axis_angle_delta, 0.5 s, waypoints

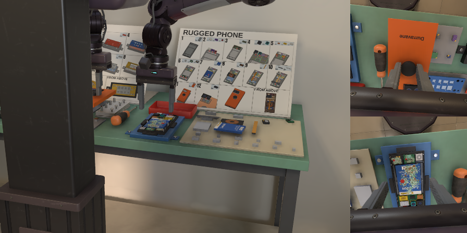R 392 -51 928, 0 0 -100, 1 100 0, 80. L 412 158 952, 0 0 -100, 0 100 0, 28. Base. Camera -723 -377 1283, 92 22 -31, 24 -97 2

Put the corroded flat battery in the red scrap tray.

right position: 0.0 -0.1 -4.7; rotation: -0.58 0.81 0.04 0.1; gripper: 7.1
left position: 0.0 0.0 0.0; gripper: 0.0
base: 0.0 0.0 0.0
